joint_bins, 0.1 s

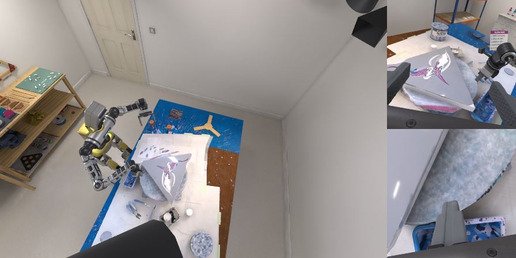R joints 66 42 -55 100 -116 102 41, 504 -213 929, 23 -1 -97, 11 -99 3, 0. L joints 62 54 -16 119 -87 69 5, 448 160 1218, 59 -75 -29, -79 -62 0, 110. Torso joints 366. Base. Camera 986 -613 2489, -9 55 -83, 96 27 7

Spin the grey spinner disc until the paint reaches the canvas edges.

125 103 118 115 118 118 137 1 128 128 128 128 128 128 128 255 128 128 128 128
